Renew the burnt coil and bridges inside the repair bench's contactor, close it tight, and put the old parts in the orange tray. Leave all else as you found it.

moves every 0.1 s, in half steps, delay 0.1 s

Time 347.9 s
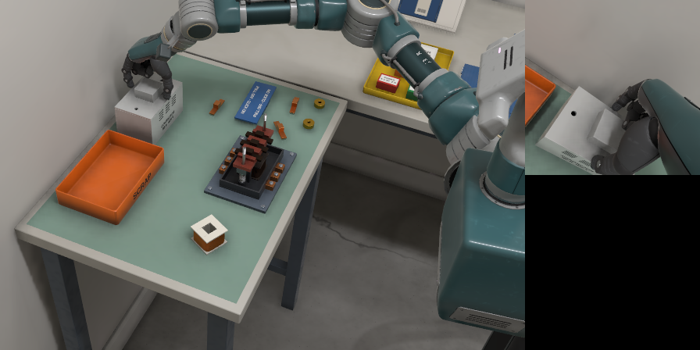C545 R456721530500600500407500537046t515505624i515588625m507543574r490539564l478539557e563669530

R503458497r500501501
R518448484502500499500r500501501l500500501
R541452466505500497500
R563462449507500497500
R578474438509500498500e547478519
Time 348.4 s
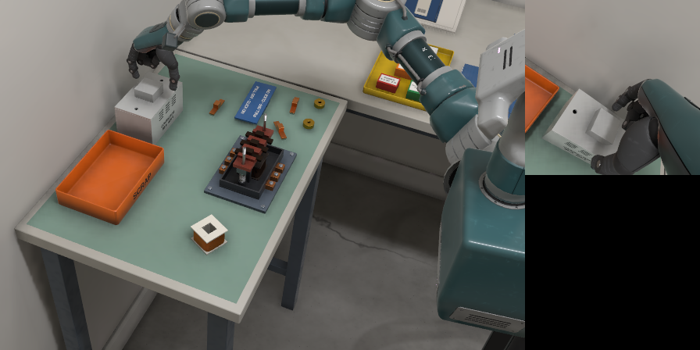C545 R462711526501600502407500537046t515505624i515588625m507543574r490540566l479539559e566665531

R586486431509500496500e547480517
R586494430509500496500e542486514
R586500430509500496500e536492512
R586504430508500494500e532494512
R588508430508500494500e523494507
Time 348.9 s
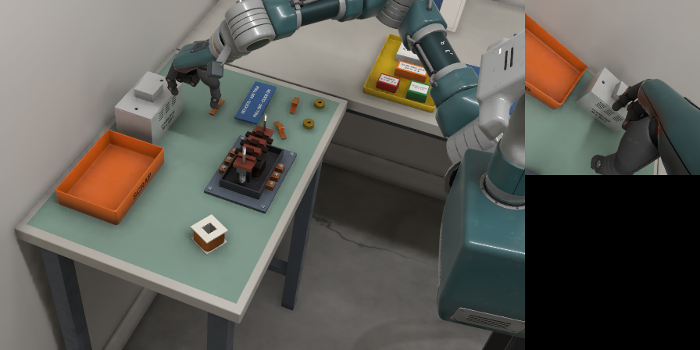C545 R484708509503599510407499537046t515505624i515588625m507543574r490540566l479539559e578661535

R586514430509500496500e518494504
R584520431509500496500e510494502
R581528434508500494500e500496498
R561538448505500495500e493500496
R541546464505500497500e488506497
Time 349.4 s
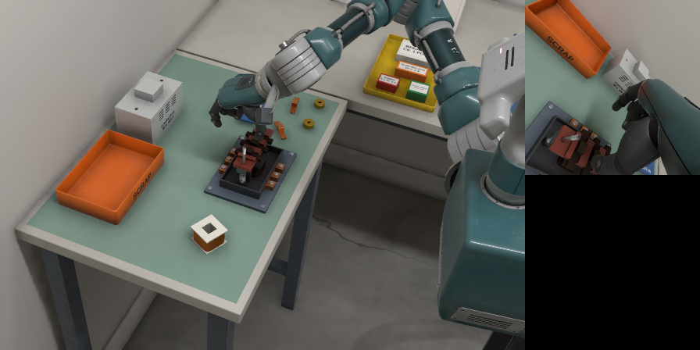C545 R505713492507598518407500537046t515505624i515588625m507543574r490540566l479539559e581659536

R521548482e488510499
R508544492500500498500
R503528497
hold
R500500498
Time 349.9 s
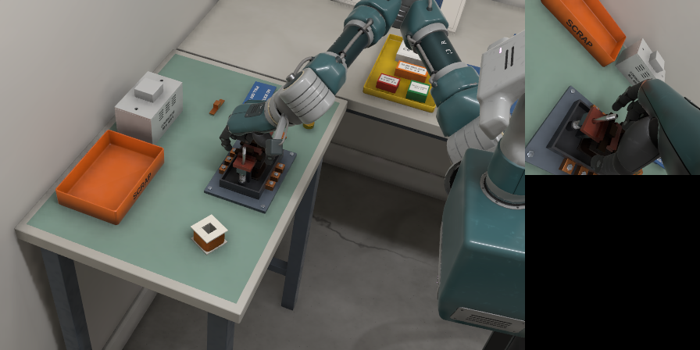C545 R509723489508598519407500537046t515505624i515588625m507543574r490540566l479539559e579661536

hold
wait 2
Rt500504500i500495500
Rt500510500i500490500
R503500497t500512500i500488500
Rt500511500i500488500
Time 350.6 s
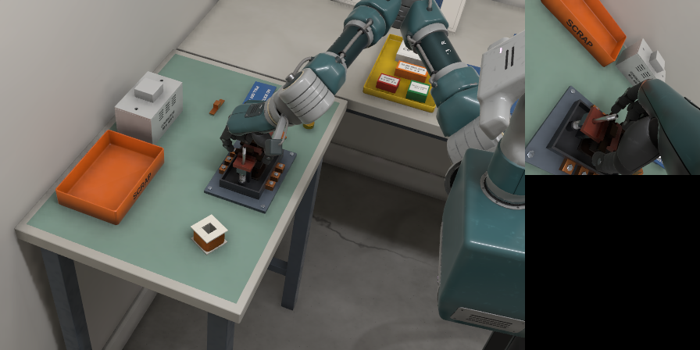C545 R509723489508598519407500537036t515511624i515581625m507543574r490540566l479539559e579661536

Rt500499500i500498500
Rt501504499i501494499m500500499r500500499l500500499
Rt501510499i501489499m500500497r500500497l500500497
Rt501513499i501488499l501500497
Rt501515498i502486498m500500497r500500497
Rm500500497r500500497l501501498
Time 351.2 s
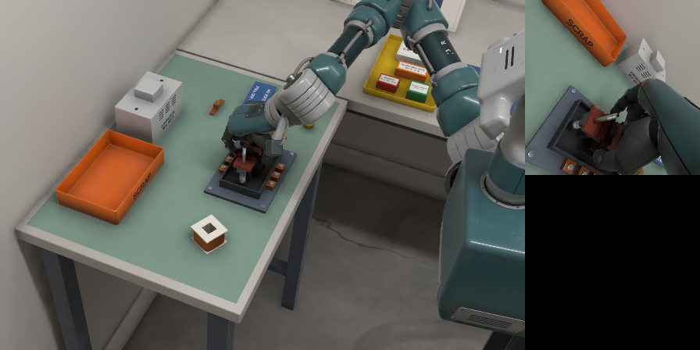C545 R509723489508598519407500537034t515512624i515578625m507543571r490540563l479539557e578661536

Rm500500497l500500498
Ri501486498m500500497r500500497l500500498
Rm500500497r500500497l500500498
hold
R502498499t501514499m500500497r499501498l500501498
R502496499
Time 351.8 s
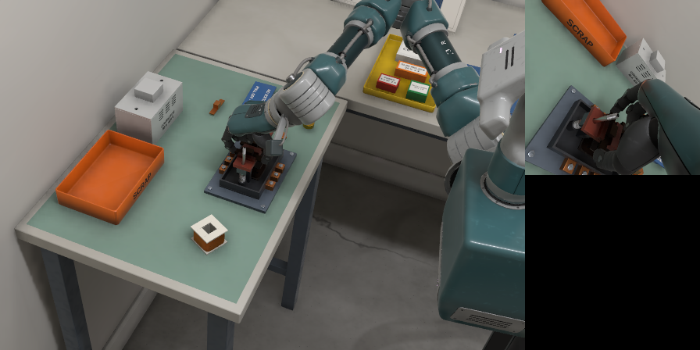C545 R509723489508598519407500537033t515513624i515578625m507543566r491540559l479540553e578661536

R500484498
R500462498m500501499r500501499l500501499
R495442497
R481430492
R458432486m500501499r500501499
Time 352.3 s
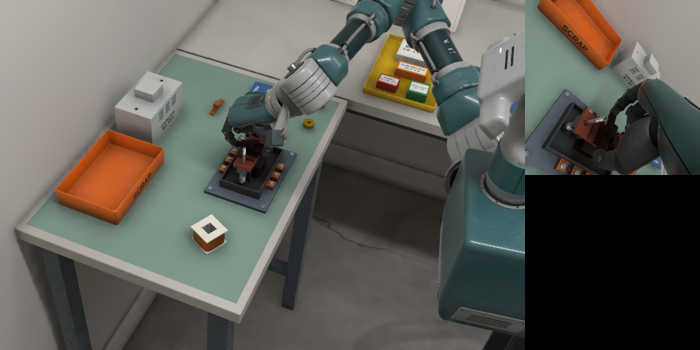C545 R508717489508598519407500537034t515512624i515578625m507544563r490541557l478542551e580659536

R427452477e453466464
R406478472e433472454
R394500469e423486450
R394512471e421500449
R393522473e422508445
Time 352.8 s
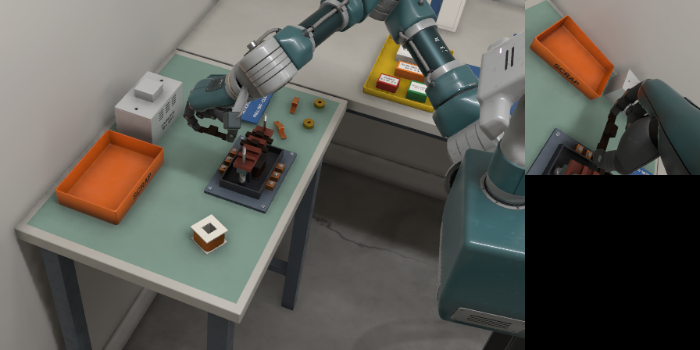C545 R489707484508598519407501537034t515512624i515578625m507545562r490542556l478542551e566652526

R396528472
R398534472
R400538473
R402544473
R405554474e434542431
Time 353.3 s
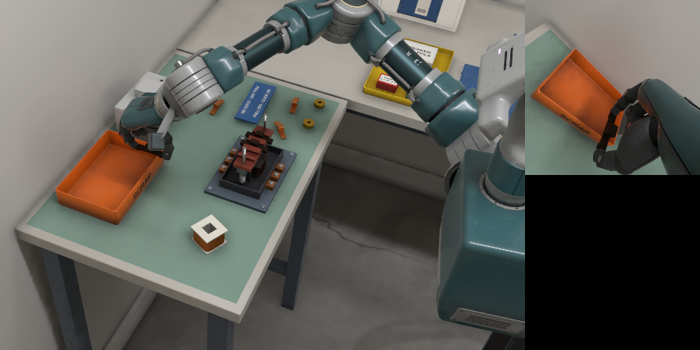C545 R461715477509598519407501537034t515512624i515578625m507545562r490542556l478542551e546656510

R411564475501502502500e439550428
R426572481e445556434
R450578486e463556455
R473572494e476548472
R490554498
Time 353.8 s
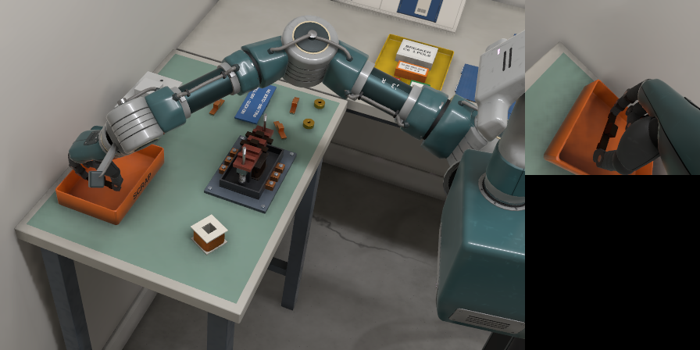C545 R440732472509598519407501538034t515512624i515578625m507545562r490542556l478542551e531668494

R499532498
R502512499
R502504499
hold
hold
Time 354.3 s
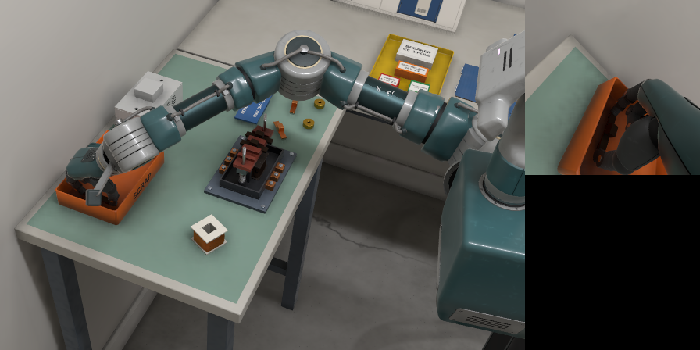C545 R438740472508598519407500538034t515512624i515578625m507545562r490542556l478542551e530673493

Rt500509499i500492499
Rt500501500i500499500
R502500499500500500500t500499500i500501500
Rt500498500i500501500
Rt500498500i500502500
Rt500498500i500502500
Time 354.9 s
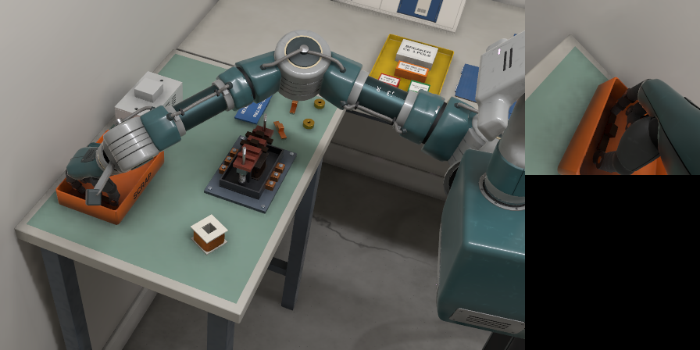C545 R438740472508598519407500538037t515510624i515580625m507545562r490542556l478542551e530673493

Rt500493500i500509500m500499503r500499502l500499502
Rt501492500i501510500m500498507r500499504l501498503
Rt501493500i501509500m500498508l500498505
Rt501496500m500499507r500499506l500500504
Rt500499500i500501500m500501506r500499506l500499505
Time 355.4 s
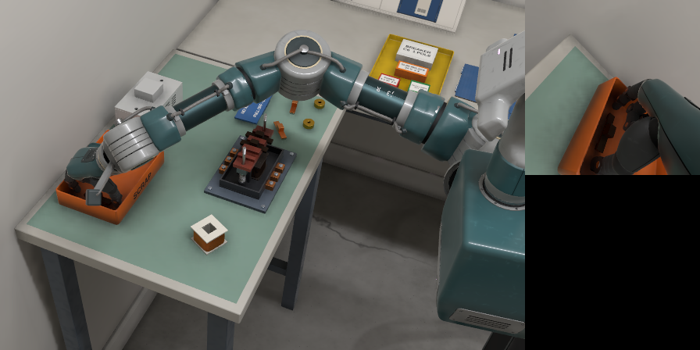C545 R438740472508598519407500538049t515502624i516591625m507543570r490541560l478540555e530673493

Rt500505500i500496500m500501503
R502490499t500511500i500490500m500501499r500501500l501500500
R502464499t500516500i500486500m500500497r500500497l501501497
R512438501t500499500i500501500m500500501r500500501l500500501
R533420508l500500502
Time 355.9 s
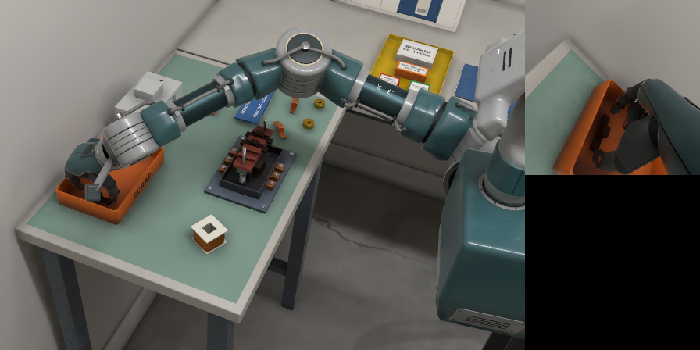C545 R438735472508598519407500538033t515514624i516580626m507544572r490540563l479540557e530672493

R558416515l500500502e538444548
R577424524l500500501e552444561
R588438527e560452567
R596452528500498498500e564464568
R600460529e569470567
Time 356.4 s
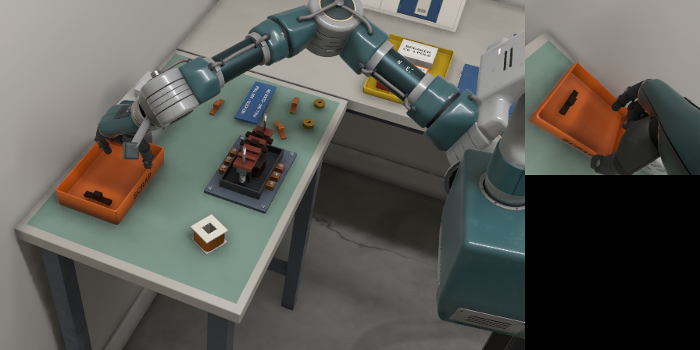C545 R456716477507598519407499537045t515505624i516588625m507544574r490540566l478539560e541659506

R603468532e573478566
R605474533
R605480533
R605486533
R607494533e585508557
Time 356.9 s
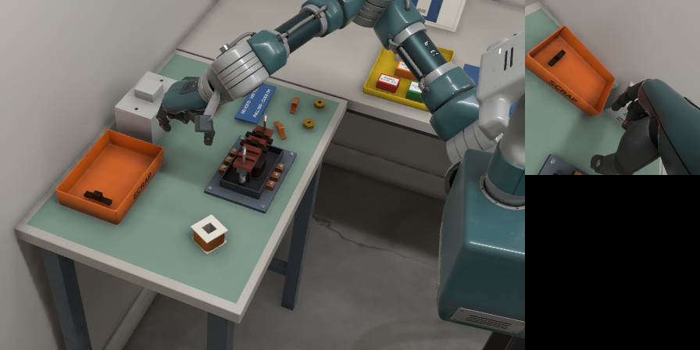C545 R483709486507598520407500537046t515505624i516588625m507544574r490540566l478539560e561653523

R607504533e586516553
R604518530e585528550
R590534527e574538544
R563550519e554536533
R537558510500498498500
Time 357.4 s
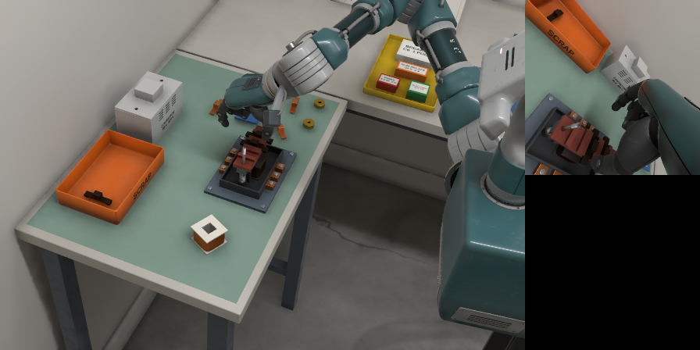C545 R509713494507598519407500537046t515505624i516588625m507544574r490540566l478539560e583659537

R516554502
R505540497500500500500
R500518498
hold
R502500499
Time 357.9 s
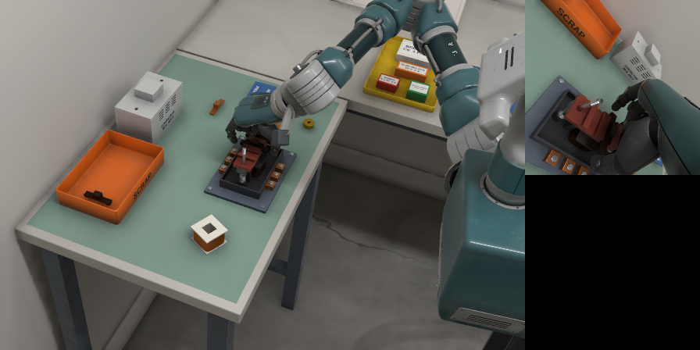C545 R511723495508598519407500536046t515505624i516588625m507544574r490540566l478539560e586664539

hold
Rt500505500i500496500
Rt500510500i500490500
R503496497t500512500i500488500
Rt500511500i500488500
R500498498t500499500i500498500
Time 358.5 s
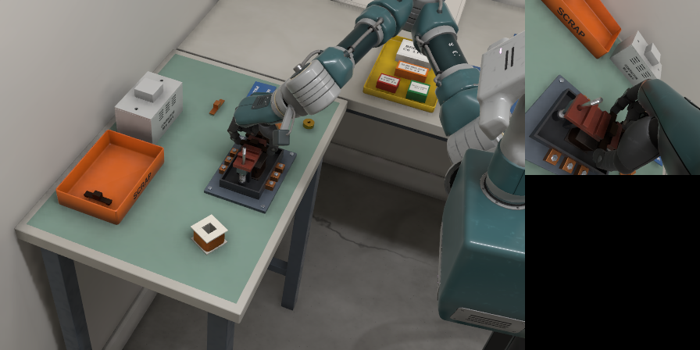C545 R512723495508598519407500536034t515513625i515580626m507544574r490540566l478539560e586665539

Rt500504499i500494499m500500499r500500499l501500499
Rt501511499i501490499m500500497r500500497l501500497
Rt501513499i501489499
Rt501515498i501487498m500500497r500500497l501500497
Ri501486498m500500497r500500497l501500498
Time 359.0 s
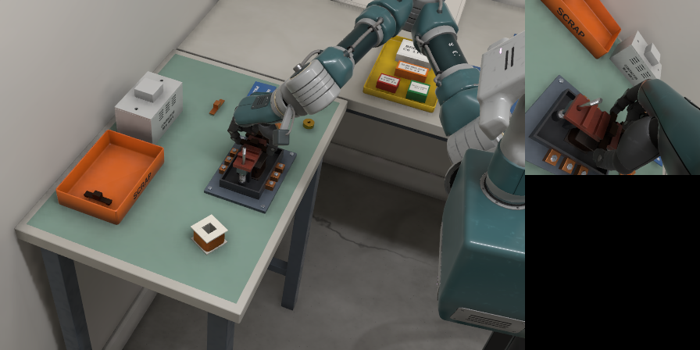C545 R512723495508598519407500536033t515513624i515579626m507544571r490540563l479539557e586665539

Rm500500497r500500497l500500498
Rm500500497r500500497l500500498
hold
Rm500500497r500501497l500501498
hold
